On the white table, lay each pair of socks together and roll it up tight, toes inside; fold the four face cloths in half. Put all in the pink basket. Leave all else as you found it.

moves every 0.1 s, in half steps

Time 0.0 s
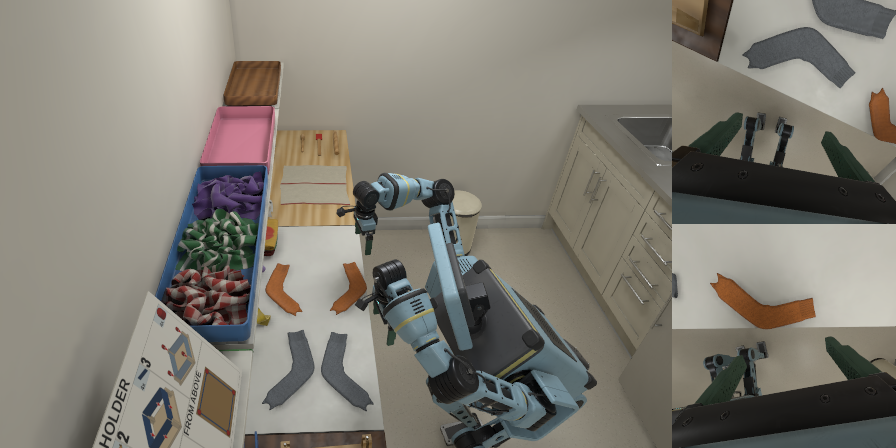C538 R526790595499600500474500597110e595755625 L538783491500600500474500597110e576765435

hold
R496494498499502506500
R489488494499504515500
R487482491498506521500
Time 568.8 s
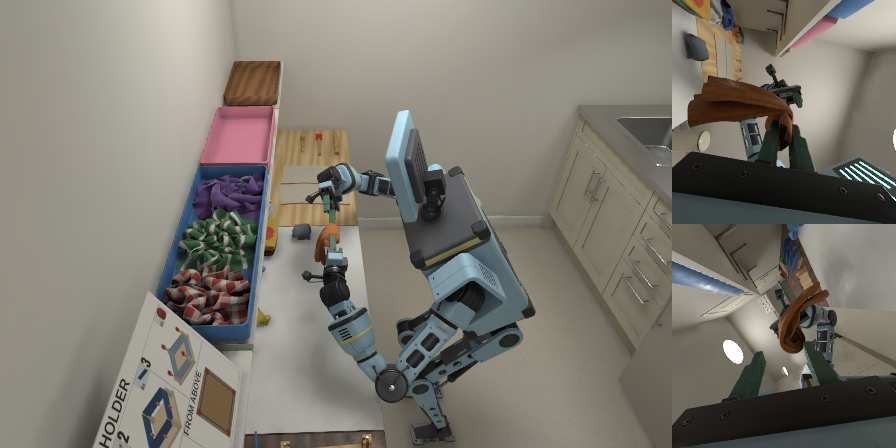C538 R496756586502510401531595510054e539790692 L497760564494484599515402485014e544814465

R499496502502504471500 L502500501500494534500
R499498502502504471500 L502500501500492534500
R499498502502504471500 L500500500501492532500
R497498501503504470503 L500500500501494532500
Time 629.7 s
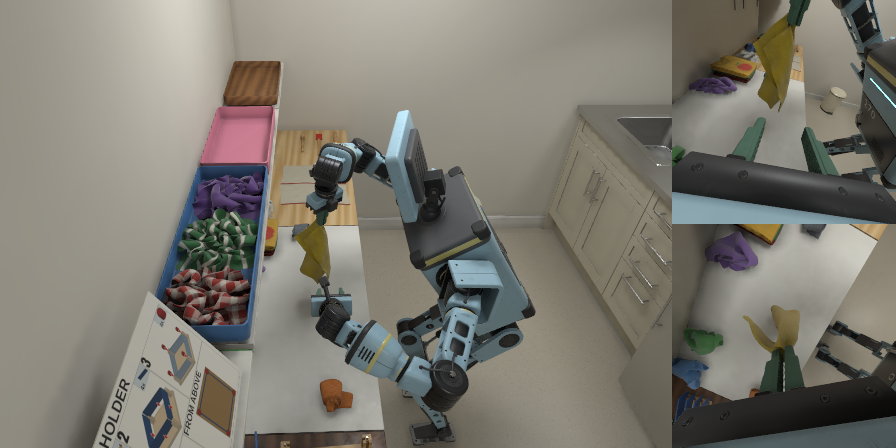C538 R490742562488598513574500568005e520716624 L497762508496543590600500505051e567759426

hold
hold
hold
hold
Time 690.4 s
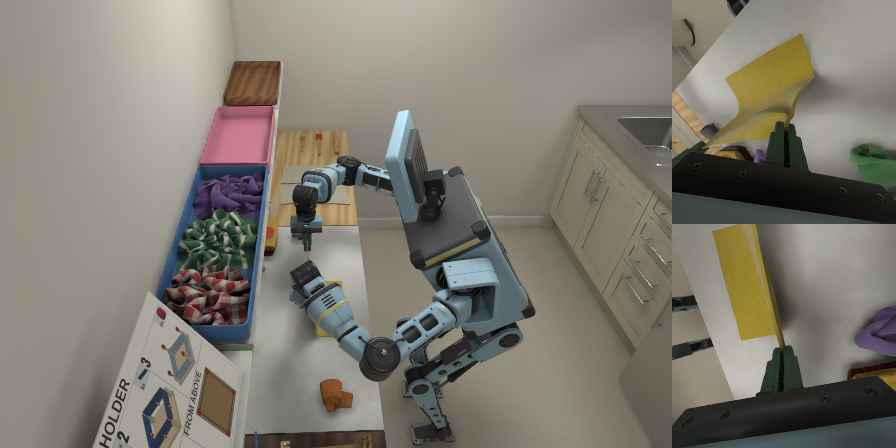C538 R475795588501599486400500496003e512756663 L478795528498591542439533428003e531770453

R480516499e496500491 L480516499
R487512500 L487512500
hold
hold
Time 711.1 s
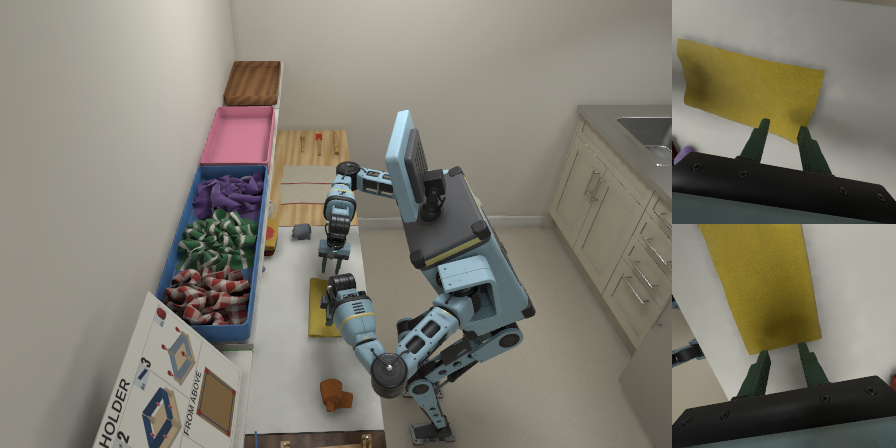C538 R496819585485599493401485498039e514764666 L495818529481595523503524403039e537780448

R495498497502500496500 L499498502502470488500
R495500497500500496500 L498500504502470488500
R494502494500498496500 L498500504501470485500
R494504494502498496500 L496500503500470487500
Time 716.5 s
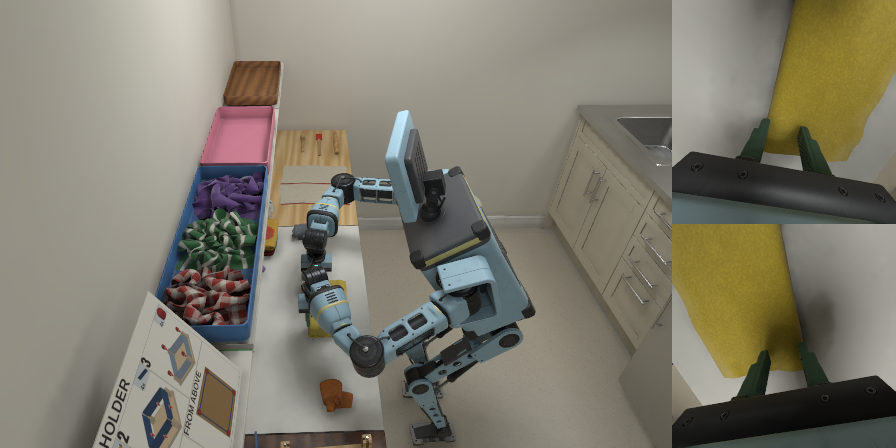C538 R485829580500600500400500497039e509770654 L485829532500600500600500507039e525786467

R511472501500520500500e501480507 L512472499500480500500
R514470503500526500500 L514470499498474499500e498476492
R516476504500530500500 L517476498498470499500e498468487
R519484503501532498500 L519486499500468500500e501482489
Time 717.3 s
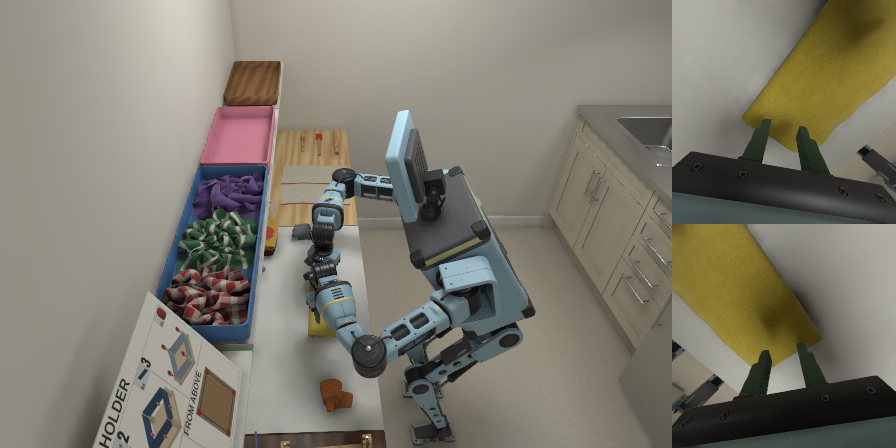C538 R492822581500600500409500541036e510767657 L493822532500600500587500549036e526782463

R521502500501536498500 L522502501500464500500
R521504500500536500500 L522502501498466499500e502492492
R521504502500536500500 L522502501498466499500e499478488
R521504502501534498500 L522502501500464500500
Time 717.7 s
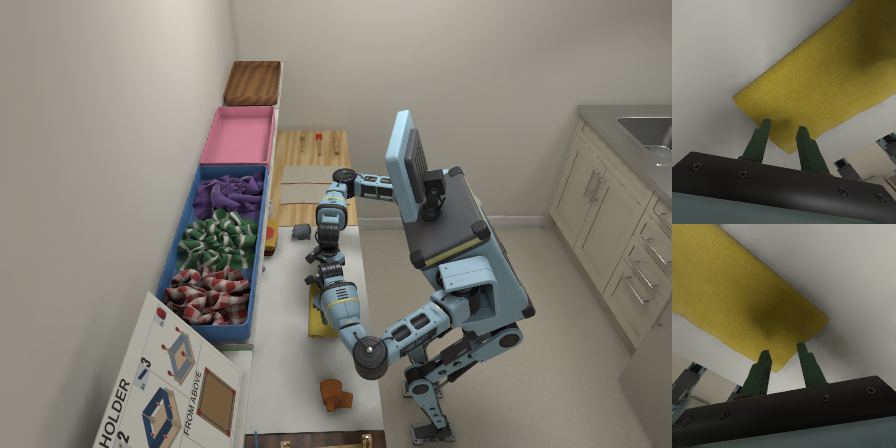C538 R497823581500600499423500564036e510768658 L497823532500600499571501570036e526781462

R522502501501534498500 L523504499501464498500
R522502501502536501500 L522504498501464498500
R522502501502536501500e501496503 L522502501500464500500
R522504501501536498500 L522502501500464500500
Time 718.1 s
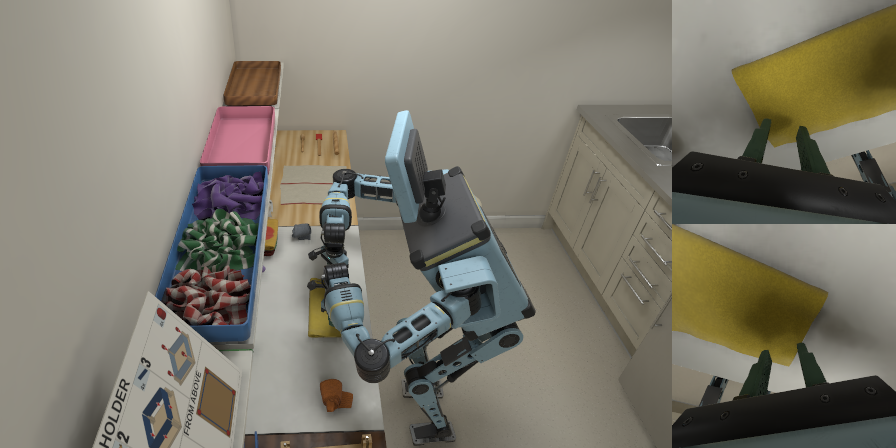C538 R502824581500600500443500582036e511768659 L502824532500600500549500587036e528782460

R520502501501536498500 L522502501500464500500
R521504502500536500500 L522504501500464500500
R521502502500536500500 L522502501500464500500
R522502501500534500500 L522502501501466498500
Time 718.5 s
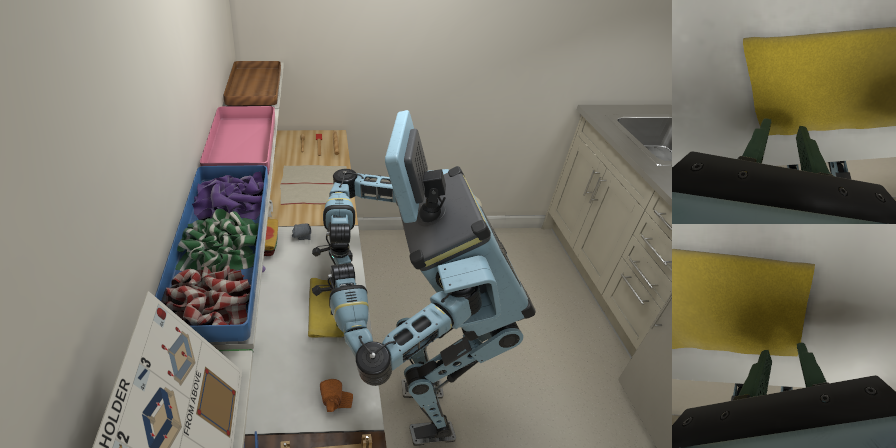C538 R506824582500600500468500595036e511769660 L507824532500600500523500597036e529784459

R521502500500534500500 L523502499499466497500
R521502500500534500500 L522504498498466499500e503500495
R515502501501528498500 L516502500500472500500e503496495
R511502501501518498500 L511502501500482500500e500490496
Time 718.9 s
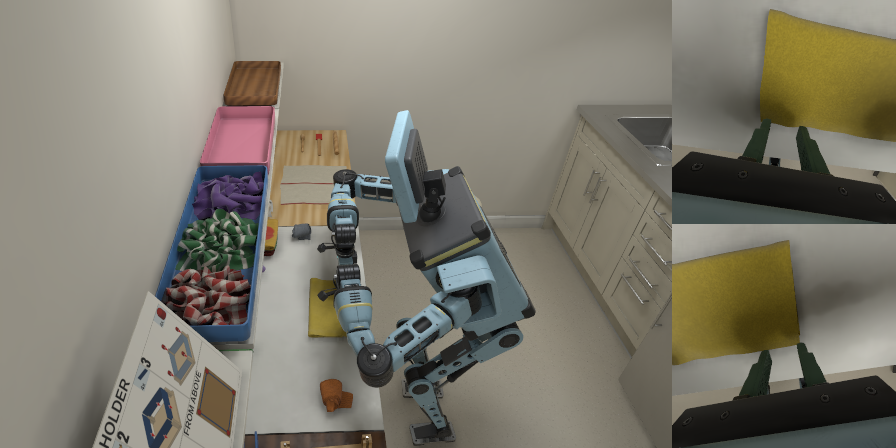C538 R510825582500600500491500600036e511770660 L512825532500600500499500600036e530784458

R505502498500510500500 L506500501500490500500
hold
hold
hold
R502504501 L500506500
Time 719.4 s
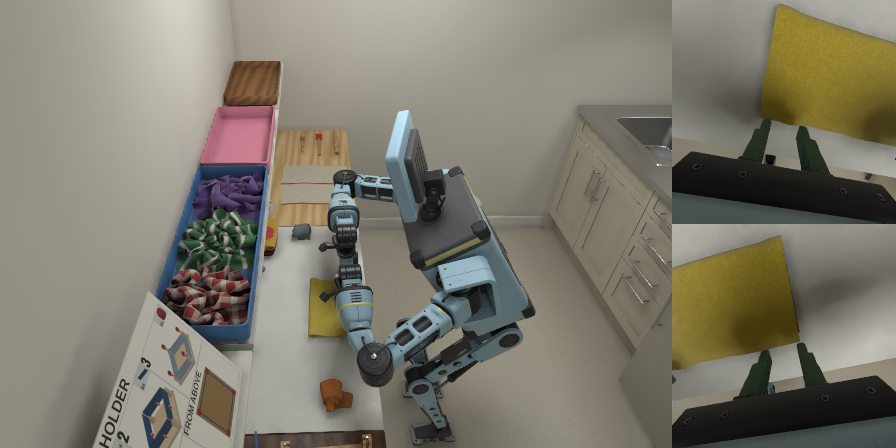C538 R511825582500600500496500600036e511770660 L512825532500600500495500600036e530783458

R502510501 L501512498
R503516499 L502518496
R503520499 L502520496500502500500
R504522500 L502522496
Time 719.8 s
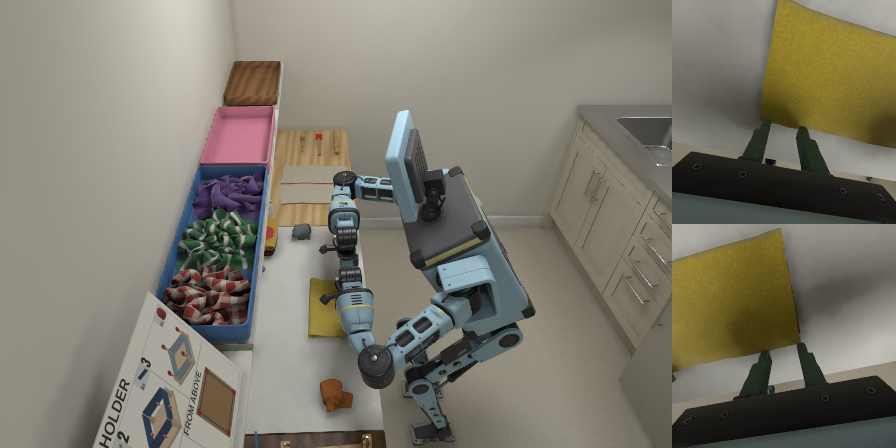C538 R512828582500600500496500600036e512772660 L513828532500600500496500600036e531785457

R504522502 L502522496
R504518500500498500500 L501516498
R501512498 L499510497
Re498494499 L501506498
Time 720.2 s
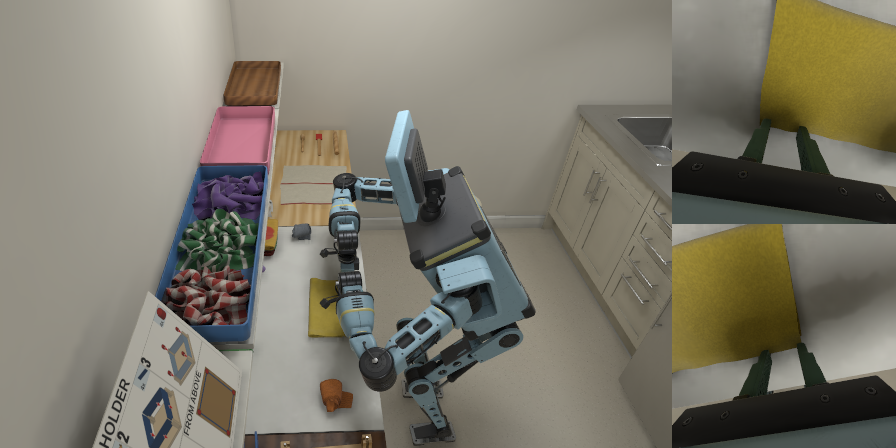C538 R512832582500600500495500600036e512774660 L513832531500600500496500600036e532787457

hold
hold
hold
hold
R500504500 L500504500
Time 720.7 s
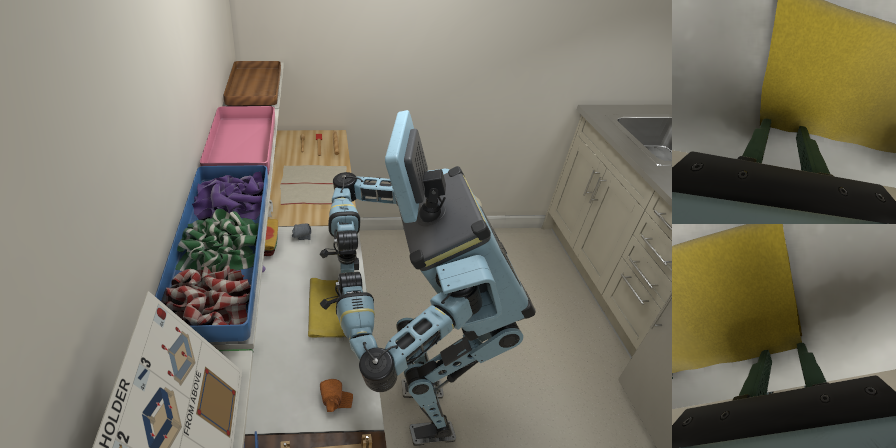C538 R512832582500600500495500600036e512773660 L513832531500600500496500600036e532787457

R500506500
R500506500 L500506500
R500504500
R502506501 L500506500
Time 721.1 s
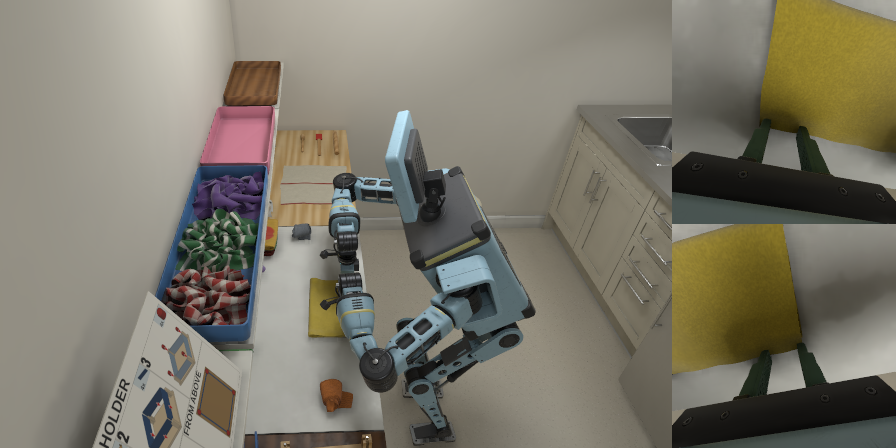C538 R512833582500600500495500600036e512774660 L513833531500600500496500600036e532787457

R500506500
R500506500
R498506499500500500496 L499504502501500498496
R499504497 L500504504
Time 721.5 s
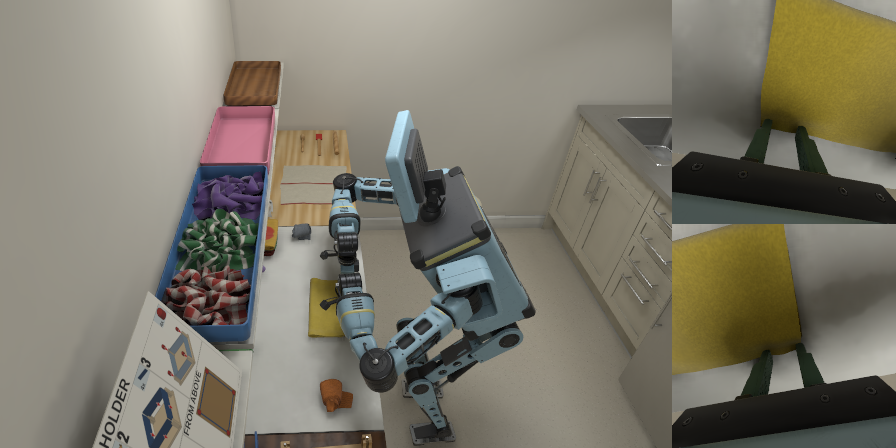C538 R512834581500600500495500600033e512774660 L513833531500600500496500600033e532788457

R500504496500500500496 L499504506500500500496
R501504494 L499504506
R501504494501500498496 L500504504500500500496
R499506493 L500506504
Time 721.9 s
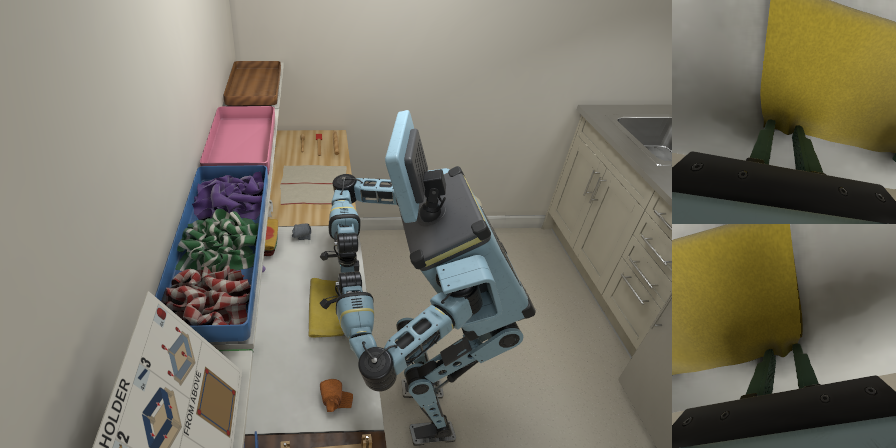C538 R512834580500600500495500600025e511775658 L513833532500600500496500600025e531788458

R498506495500500500496 L499504506501500498496
R500504496 L499504506
R501504494500500500496 L499506506500500500496
R499506493 L499504506
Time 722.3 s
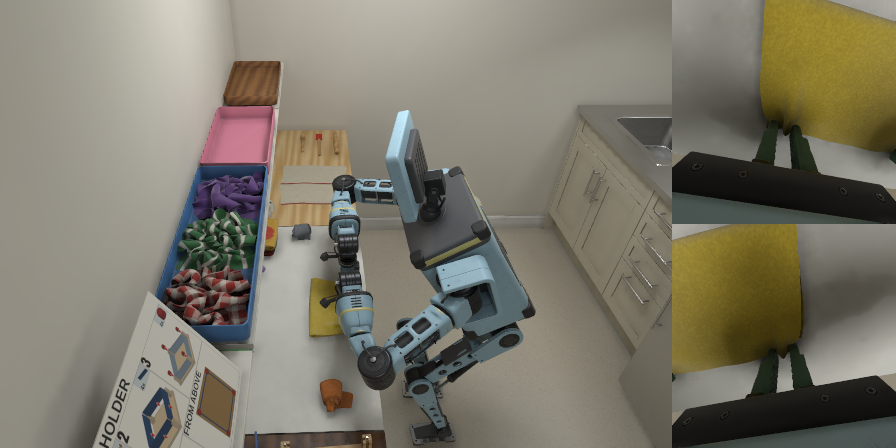C538 R512834579500600500495500600017e511775657 L513833534500600500496500600018e531788459

R499506493501500498496 L499504506500500500496
R501504494 L499506506
R500504496500500500497 L499506506500500500496
R501506494 L501504507
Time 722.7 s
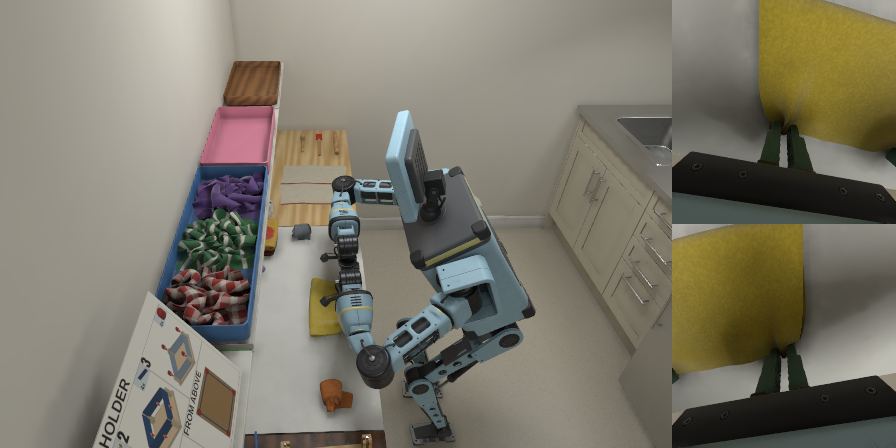C538 R512834578500600500495500600011e511775656 L512833535500600500496500600010e530788460

R500506496500500500497 L500504504501500498497
R499504497
R500504500501500498497 L500504500500500500497
hold
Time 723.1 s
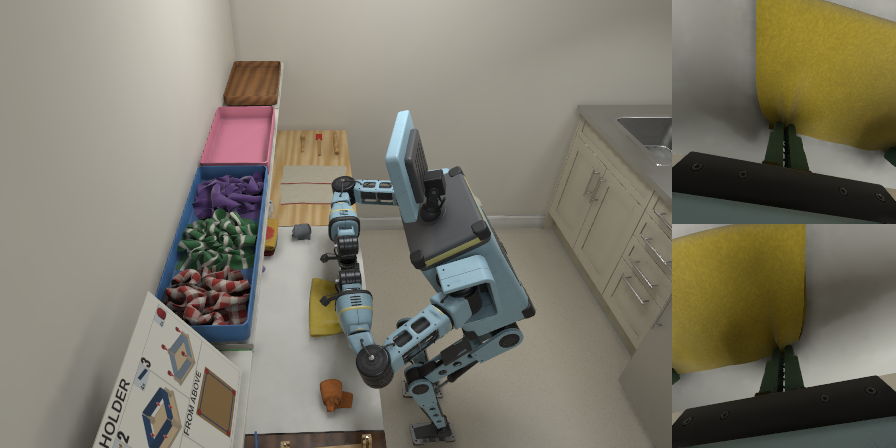C538 R512834577500600500495500600004e510775655 L513833535500600500496499600004e530788460

R500504500500500500500
hold
hold
R496496500500500500506 L496496500499500497506
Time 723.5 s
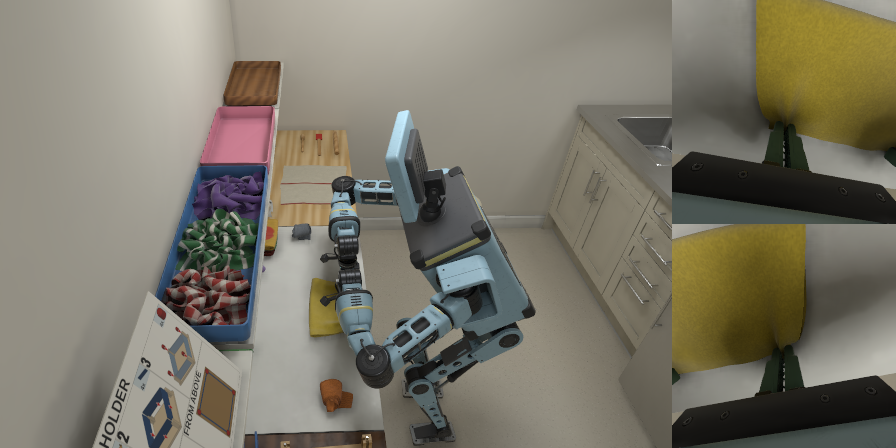C538 R512834577500600500495500600004e510775655 L513833535500600500496500600004e530788460

R494486499 L494486499
R489474499 L489474499
R485464499 L487464500499500502500
R482462499501500503500 L479462500498498504500
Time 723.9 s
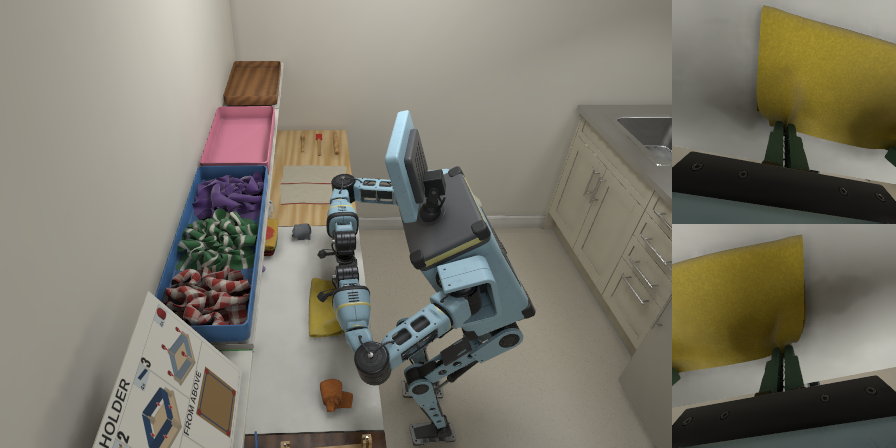C538 R510828577500600500495500600004e510772655 L510827535500600500496500600004e528786461

R479464500500500504500 L478464499499498506500
R476466498500500509500 L473466499499500511500
R474466497500502513500 L471466498500500513500e492462498
R473466499499500515500 L471466498500500513500e492450494
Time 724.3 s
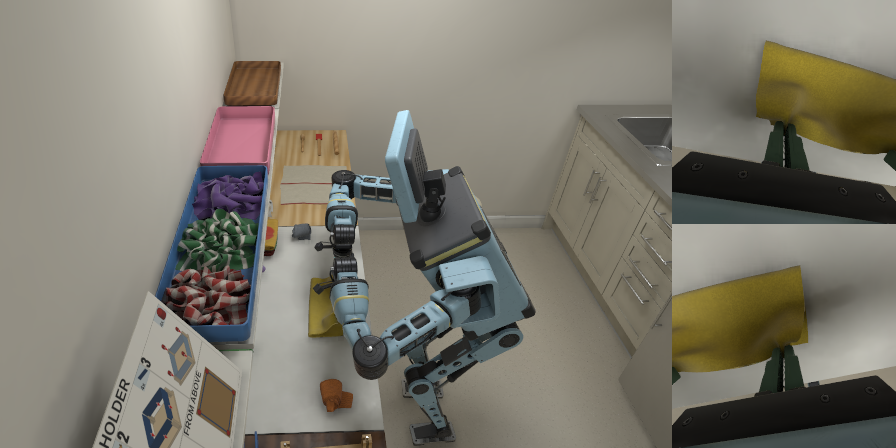C538 R505820577492600500495500600004e509767655 L504819535492600499495501600004e526780462

R470468500500500513500 L470468497500500513500e494460494
R470470500501500512500 L469470499500500513500
R469472499501500512500 L466472500501500512500
R467474498 L464476499
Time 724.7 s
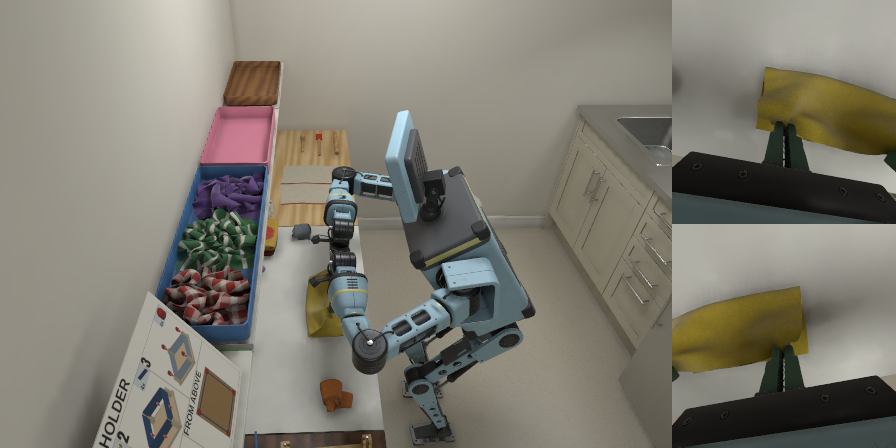C538 R498814577483599500495500600004e509763655 L497813535484599499495500600004e525774461

R465478497 L464478499
R464482499e499484497 L462480498
R464482499499500502500 L462484498
R464482499 L462484498499500502500
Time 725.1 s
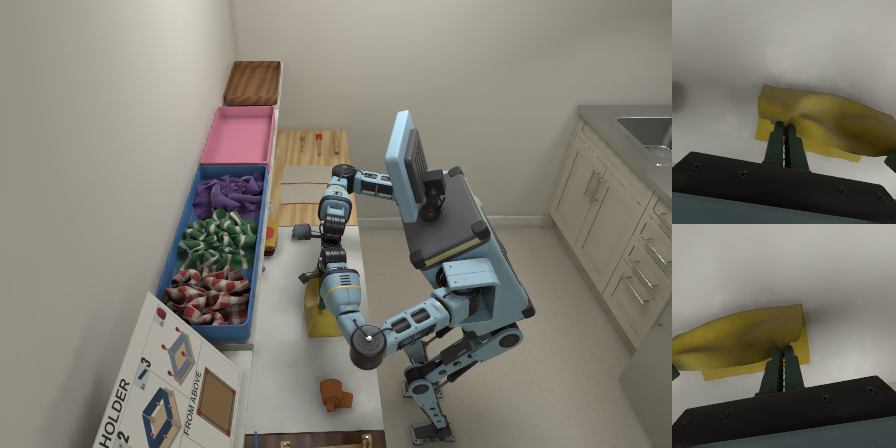C538 R490809576483598499495500600004e509760654 L489809534484599499495500600004e524771463

R464484499 L464482499
R470488500 L470486500
R480490499 L479492500
R491494500 L489496499
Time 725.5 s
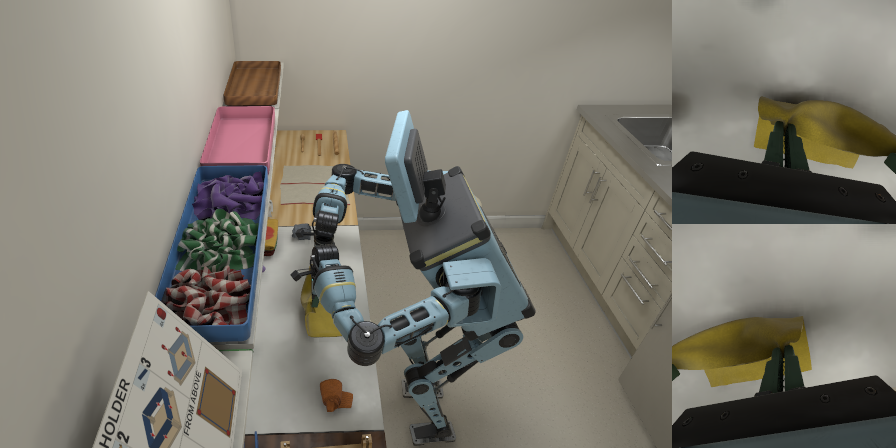C538 R485807576483598499495500600004e509759653 L484806534483599499495501600004e522769465

hold
R500500500
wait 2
R506504501499500497500 L506504501
R513508500 L512506502501500498500
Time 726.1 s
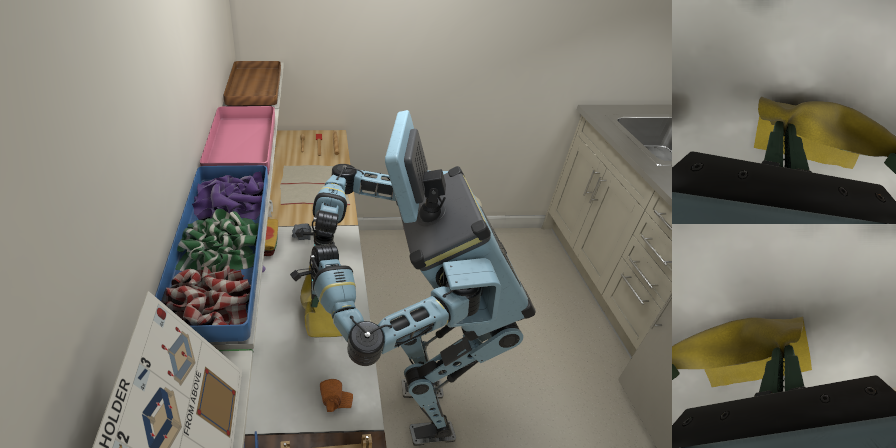C538 R485807576483599499495500600004e509759653 L484806534483599499495500600004e522769465

R521512500 L521510502
R524514502501500498500 L527514501501500498500
R526516503500500496500 L529516502499500497500
R527516501 L527516501500502496500
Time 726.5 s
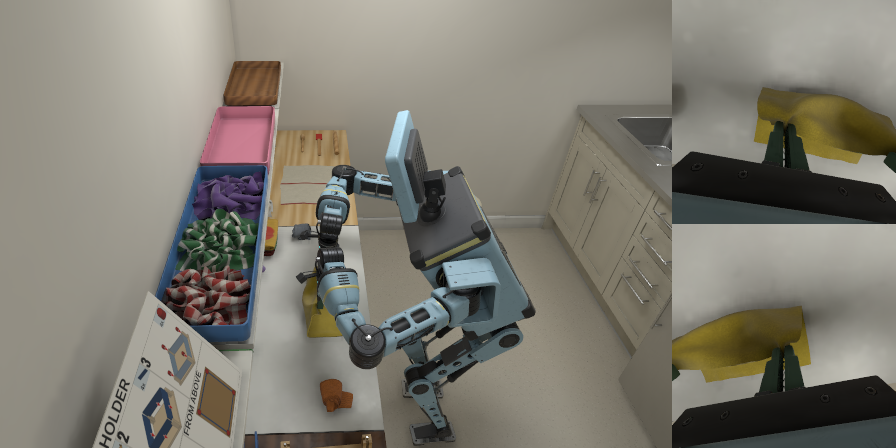C538 R490810576485599499495500600004e509761654 L489809534485599499495500600004e523771464

R525518500500500496500 L527516501e506502489
R524518502 L527518501502500496500
R524520502500500496500e502504505 L524520502500500496500
R522520501500500496500 L524520502500500496500
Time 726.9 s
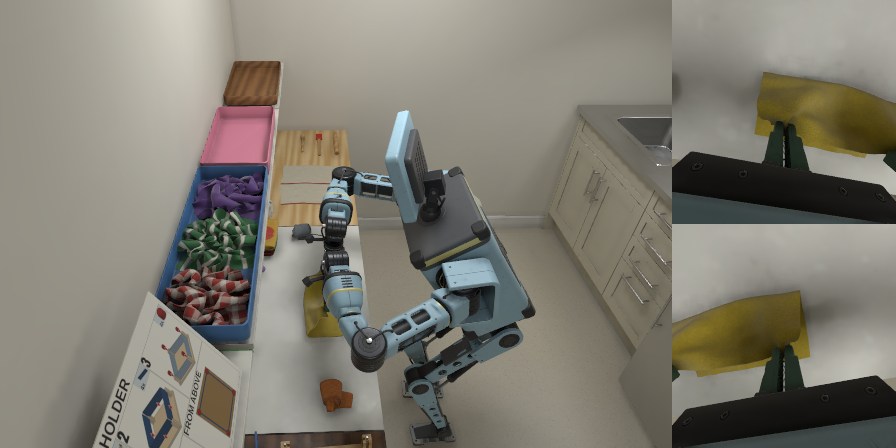C538 R495814577487599499495500600004e509763655 L495813535487599500495500600004e524773462

R522522501500500496500 L524522502500500496500
R522522501500500496500 L522522501500500496500
R521522500500500496500 L522522501500500496500
R521522500500500496500 L522522501500500496500
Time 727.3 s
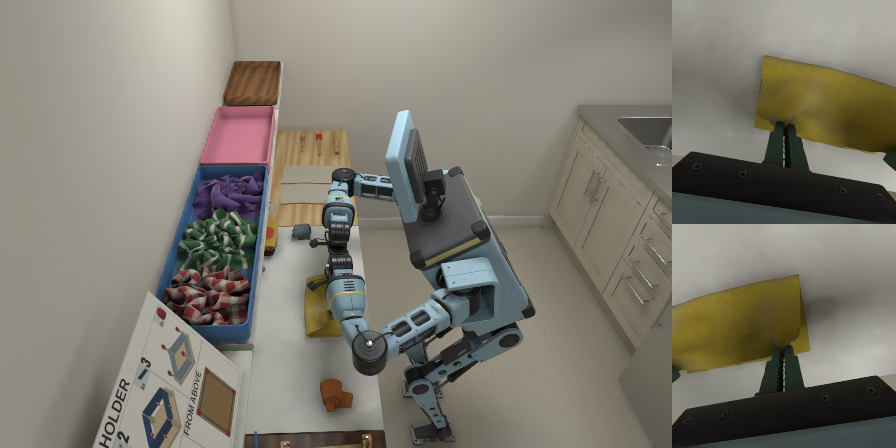C538 R500819577491600499495500600004e509765655 L500818535490600500495500600004e525776462

R521524500500500496500 L521524500500500496500
R520524501500500496500 L518524501501500494500
R517526502501500494500 L518524501501500494500
R515526501499500493500 L518526501501500494500
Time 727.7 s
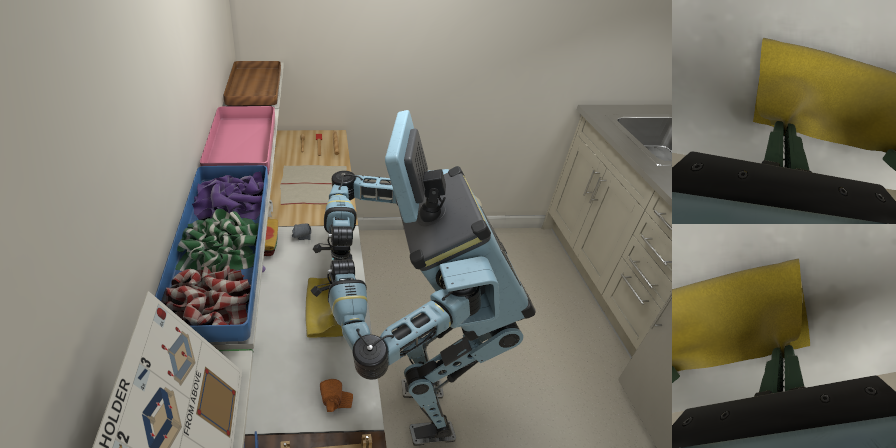C538 R504824577494600500495500600004e510769655 L504823535494600500495500600004e527779461

R514526499499500493500 L515528501499500493500
R513526500501500494500 L513528500499500493500
R511522501501500494500 L509522500501500494500
R506514501500500496500 L506514501
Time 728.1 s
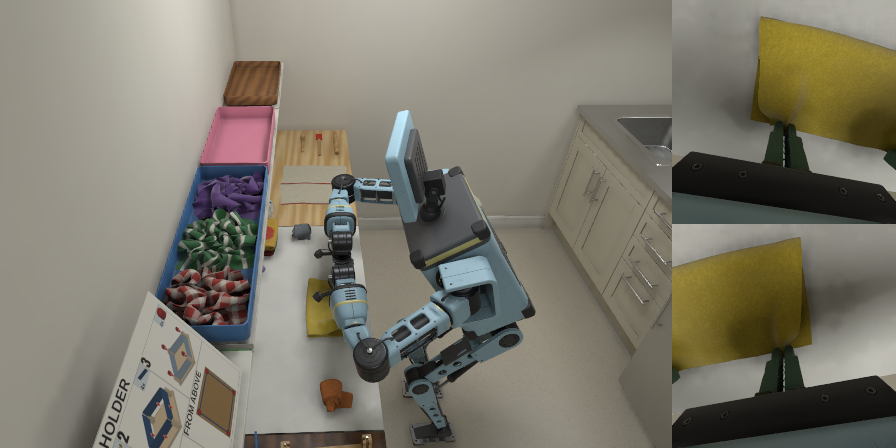C538 R507829577499600500495500600004e510773655 L506828535499600500495500600004e527782461

R503508499 L504506500
hold
L500500500
hold
